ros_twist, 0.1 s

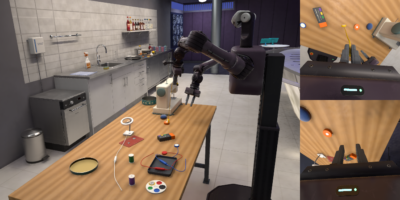R 430 -146 957, 23 39 -89, -97 12 -19, 30. L 490 49 1166, 21 -21 -95, 39 -88 28, 5. Base. Camera 83 1598 1531, 34 -89 -29, -94 -35 -3

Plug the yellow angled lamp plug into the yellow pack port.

right_twist: {linear: {x: 0.000, y: 0.000, z: 0.000}, angular: {x: 0.00, y: 0.00, z: 0.00}}
right_gripper: {position: 0.030}
left_twist: {linear: {x: -0.003, y: -0.005, z: 0.001}, angular: {x: 0.00, y: 0.00, z: 0.00}}
left_gripper: {position: 0.000}
cmd_vel: {linear: {x: 0.008, y: 0.068}, angular: {z: -0.02}}
